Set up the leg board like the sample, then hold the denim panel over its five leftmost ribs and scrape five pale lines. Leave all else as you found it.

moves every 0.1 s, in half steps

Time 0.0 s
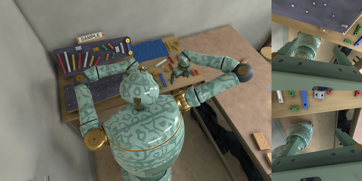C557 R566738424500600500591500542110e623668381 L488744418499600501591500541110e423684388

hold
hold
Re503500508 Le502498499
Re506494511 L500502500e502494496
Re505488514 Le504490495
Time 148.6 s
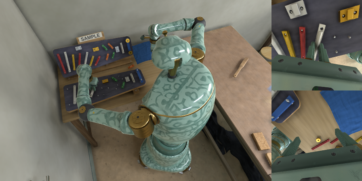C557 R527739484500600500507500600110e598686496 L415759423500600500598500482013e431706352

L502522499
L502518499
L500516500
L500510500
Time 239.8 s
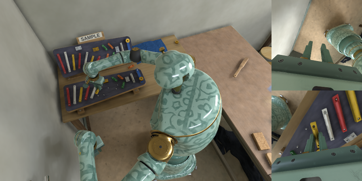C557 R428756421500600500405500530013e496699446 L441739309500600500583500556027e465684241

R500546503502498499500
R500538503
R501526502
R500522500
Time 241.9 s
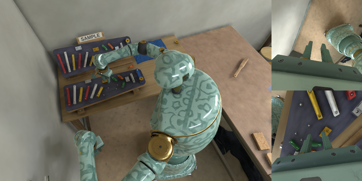C557 R442756440500600501412500548030e508700463 L440739309500600500583500556027e465684241

R570500590499528498500
R570500590499530498500
R570500590500530500500
R570500590500528500500
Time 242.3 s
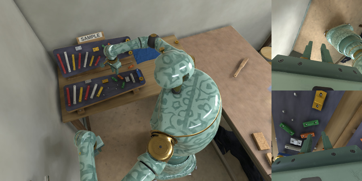C557 R455756457500600500423500564030e525699476 L440739309500600500583500556027e465684241

R570500590500528500500
R569500589499528498500
R566502585499530498500
R561504579500532500500
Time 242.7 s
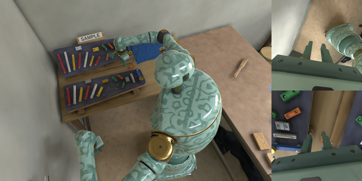C557 R471756478500600500441500581030e542697484 L441739309500600500583500556027e465684241

R551516569500526500500
R541540554500514500500
R526556535502506499500
R513556518
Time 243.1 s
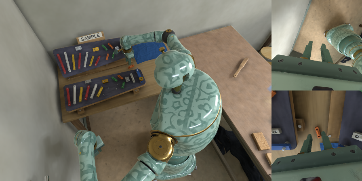C557 R479765489500600500450500586030e550699486 L441739309500600500583500556027e465684241

R504540505
R500518500
hold
R502500499
hold
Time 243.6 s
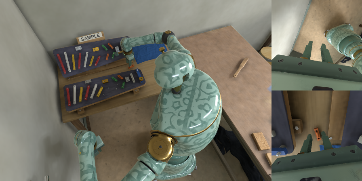C557 R479769489500600500449500586030e550701485 L441739309500600500583500556027e465684241

R503506500500498500500
R507516502499496498500
R508528501499496498500
R506536501
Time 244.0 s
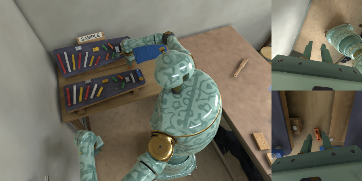C557 R480773489501600500447501585030e550702485 L441739309500600500583500556027e465684241

R500538500
R500536500
R499524498
R501510502
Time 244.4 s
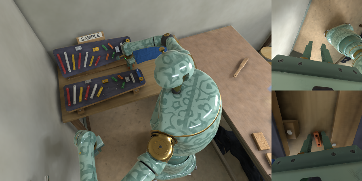C557 R480780489501600500447501585030e549705484 L440739309500600500583500556027e465684241

hold
hold
R502498499500498500470
hold
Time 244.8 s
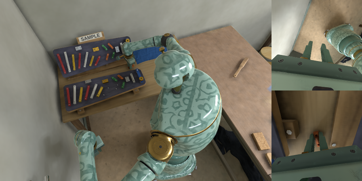C557 R480780489501600500447501585014e549705484 L441739309500600500583500556027e465684241

hold
R500500500
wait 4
R500500497
hold
hold
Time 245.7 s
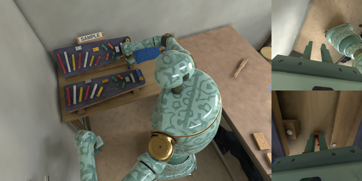C557 R480780489501600500447501585014e549706484 L441739309500600500583500556027e465684241

R500500500
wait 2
R502476499
R502448499
R502428499e507464510
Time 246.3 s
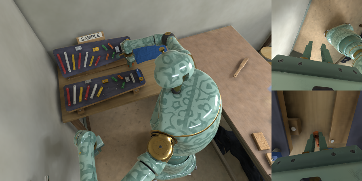C557 R480773489501600500447501585014e550703485 L441739309500600500583500556027e465684241

R500420493
R494424479
R488434464500496500500
R484456452502484499500
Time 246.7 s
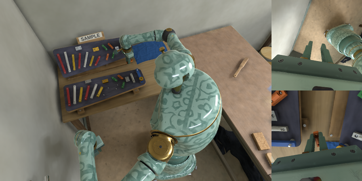C557 R479759485501600500446500584014e551697486 L441739309500600500583500556027e465684241

R480476443500472500500
R473490428500464500500
R470496413500464500500
R468500404500464500500
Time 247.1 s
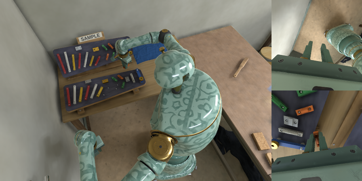C557 R472756467501600501425500567014e544697484 L441739309500600500583500556027e465684241

R465500404498464501500
R465500404498464501500
R467500405500464500500
R467498405500464500500
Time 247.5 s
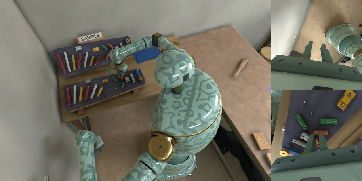C557 R464756447501600500410500544014e531700479 L441739309500600500583500556027e465684241

R465498406498466501500
R469502416498466501500
R475506429498470501500
R484520452500482500500
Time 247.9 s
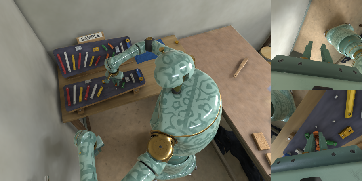C557 R458757430500600500403500522014e519702472 L440739309500600500583500556027e465684241

R492530473
R497522490
R500506500500500503500
hold
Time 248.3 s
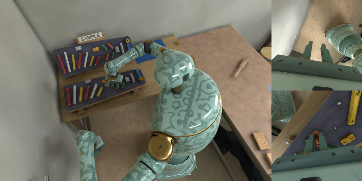C557 R457761428500600500402500521014e517704469 L440739309500600500583500556027e465684241

hold
R500506503502500499500
R500512503500498497500
R500514503
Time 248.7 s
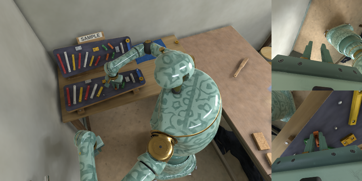C557 R457763428501600500402501520014e517705469 L440739309500600500583500556027e465684241

R500514500
R500514500
R502514499
hold
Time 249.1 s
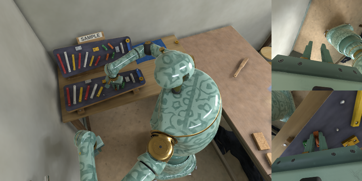C557 R457766428501600500402501520014e517707469 L441739309500600500583500556027e465684241

R500502500
hold
hold
R500502500502500499513
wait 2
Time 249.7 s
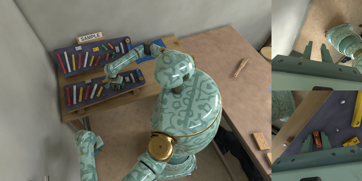C557 R457766428502600500402502520027e517707468 L441739309500600500583500556027e465684241

hold
R503482500
R503456500
R502432499
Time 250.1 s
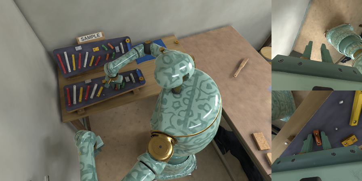C557 R457762428501600500402501520027e516705469 L440739309500600500583500556027e465684241

R502416499
R502410499
R503408500500500500500
R503408500
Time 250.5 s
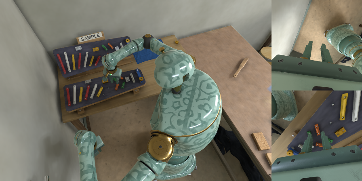C557 R457743428501600500402501520027e515693471 L440739309500600500583500556027e465684241

R502408503
R506416515500502500521
R510428533500508500500
R516448555500518500500
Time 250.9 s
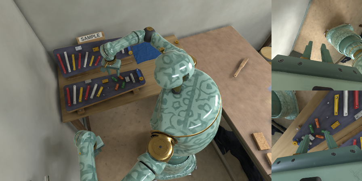C557 R458725432500600501403500523048e517681472 L440739309500600500583500556027e465684241

R520470577499528498500
R523488595499534498500
R526496605500538500500
R527500607500538500500
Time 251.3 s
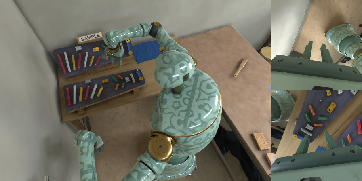C557 R463721451501600500411501545048e528678479 L440739309500600500583500556027e465684241

R527500607500536500500
R527498610501536502500
R527498610501536502500
R527498610500538500500
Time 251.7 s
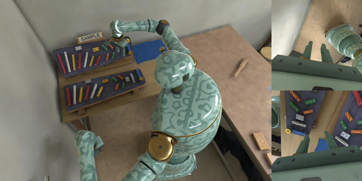C557 R469721474500600500426500567048e540679484 L441739309500600500583500556027e465684241

R526500608500538500500
R525500604501536502500
R523500595501536502500
R518510574502528499500
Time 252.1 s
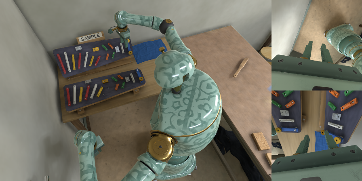C557 R474722497500600499448500585048e545679486 L441739309500600500583500556027e465684241

R511528544502514499500
R506530521
R503514508
R500502500
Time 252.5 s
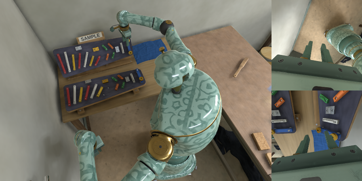C557 R476727503500600500453500588048e546681486 L440739309500600500583500556027e465684241

hold
hold
hold
B500500499
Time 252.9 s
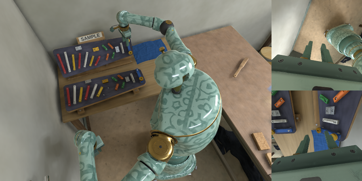C557 R476727503500600500453500588048e546681486 L441739309500600500583500556027e465684241

B501497493
B503493481
B506487467
B508482454
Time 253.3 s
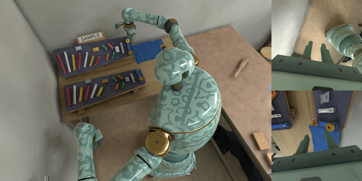C557 R487726512500600500459500591048e553681490 L438739322500600500587500550027e460684249

B509478444
B510475435
B511473429
B512471425
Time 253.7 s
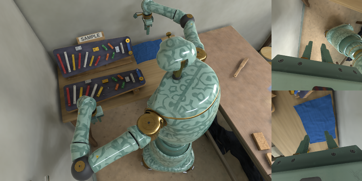C557 R521726535500600500478500598048e580681499 L436739358500600500595500532027e443684281

B512470424
B512471426
B511473431
B510476439
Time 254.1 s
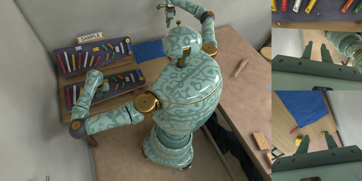C557 R563727553500600500499500600048e613681505 L442739398500600500599500511027e432684321

B508480449
B507485460
B505490472
B502495486
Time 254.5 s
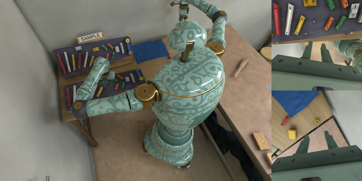C557 R585727557500600500510500599048e633681504 L448739417500600500600500500027e430684345

hold
hold
hold
hold
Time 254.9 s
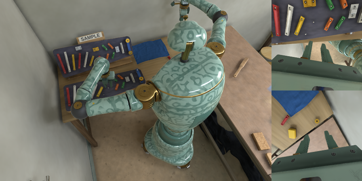C557 R585726557500600500510500599048e634681504 L447739416500600500600500500027e430684346

hold
hold
hold
hold
R502524499
